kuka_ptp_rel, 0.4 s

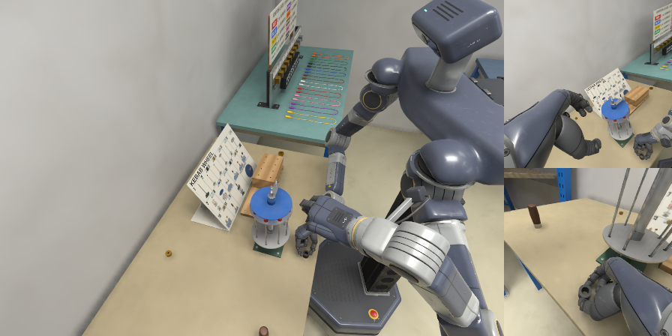R joints 43 21 -125 83 -25 -40 107, 306 115 740, -7 50 -86, 99 13 -1, 9, tips 15 30 124, 16 66 125, 6 44 70, -10 40 62, -21 39 56. L joints 89 71 -40 108 120 -96 -4, 333 292 1237, 0 -42 -91, -79 55 -25, 50, tips 14 -14 124, 24 -79 126, 6 -80 125, -10 -40 66, -21 -39 60. Torso joints 645. Base. Camera 460 648 1753, 6 -71 -71, -100 -5 -4

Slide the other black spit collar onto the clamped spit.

R: PTP_REL {A1 -0.66, A2 3.82, A3 1.55, A4 12.72, A5 8.04, A6 -9.64, A7 -6.73}
R: GRIP(0.0)
R: SET_thumb({thumb_x 0.1, thumb_y 1.1, thumb_z 0.2})
R: SET_middle({middle_x 0.1, middle_y 0.1, middle_z -2.8})
R: SET_ring({ring_x 0.1, ring_y 0.3, ring_z -2.6})
R: SET_little({little_x -0.5, little_y 0.1, little_z -1.9})
L: GRIP(50.1)
